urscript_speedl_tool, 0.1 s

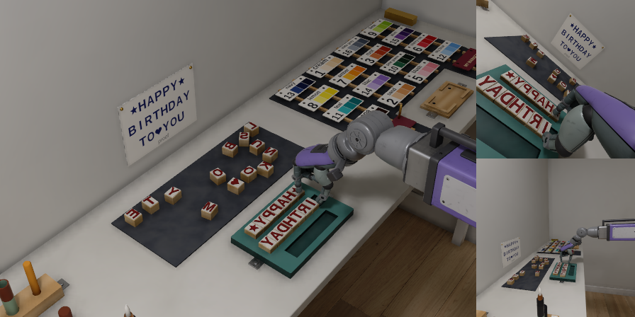R 131 888 961, 0 100 0, -77 0 64, 18, tips 16 21 122, 16 73 123, 7 34 78, -8 28 72, -17 30 63. Base. Camera 1743, -1 64 77, 100 2 0

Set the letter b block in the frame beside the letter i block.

speedl(in_tool([-0.033, 0.197, -0.007, -0.01, -0.01, -0.09]), a=5)
rq_move(209)
set_thumb([0.000, 0.000, 0.000])
set_index([0.000, 0.000, 0.000])
set_middle([0.000, 0.000, 0.011])
set_ring([-0.010, 0.000, 0.007])
set_little([0.000, 0.000, 0.000])
set_base([0.000, 0.000, 0.00])
